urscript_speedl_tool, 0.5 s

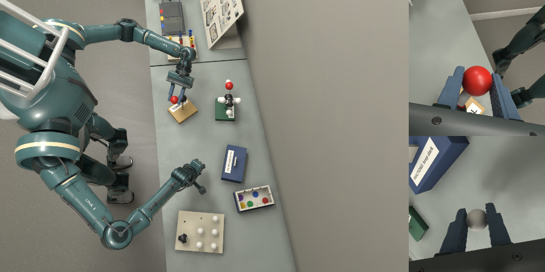R 59 1220 330, 39 84 37, -49 53 -69, 25. L -65 1125 627, -27 64 -72, -94 0 35, 35. Base. Camera 1292, 6 93 37, 100 -6 0

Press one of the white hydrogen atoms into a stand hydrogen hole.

speedl(in_tool([-0.191, -0.175, 0.036, 0.12, -1.03, 0.69]), a=5) # right
rq_move(199) # right
speedl(in_tool([0.001, 0.002, -0.001, -0.01, 0.00, 0.01]), a=5) # left
rq_move(255) # left
set_base([0.000, 0.000, 0.000])
